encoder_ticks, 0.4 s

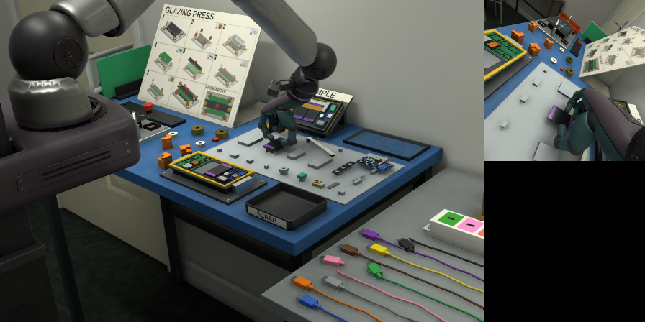R joints -7 71 -13 70 -120 -60 49, 588 102 11, -3 -2 -100, -5 100 -1, 15, tips 17 26 107, 17 67 108, 6 44 68, -10 40 60, -21 40 54. Torso joints 762. Base. Camera -308 -952 617, 54 73 -42, 78 -63 -8
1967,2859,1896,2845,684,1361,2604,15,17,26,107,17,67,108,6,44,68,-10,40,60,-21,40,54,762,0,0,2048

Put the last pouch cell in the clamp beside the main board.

1955,2746,1908,3058,711,1418,2502,0,17,31,105,18,61,106,6,44,64,-10,40,58,-21,41,52,762,0,0,2048
